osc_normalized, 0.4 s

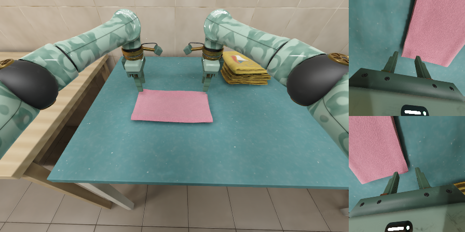R 709 -128 59, 3 1 -100, 100 -5 3, 43. L 707 137 60, 4 -1 -100, -100 2 -4, 45. Base. Head 0 49. Camera 236 0 399, 66 0 -75, 0 -100 0

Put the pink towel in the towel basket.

[-0.046, -0.002, 0.134, -0.001, -0.004, -0.055, 0.16, -0.038, 0.007, 0.135, 0.002, -0.003, 0.046, 0.19, 0.000, 0.000, 0.000, 0.000, 0.000]
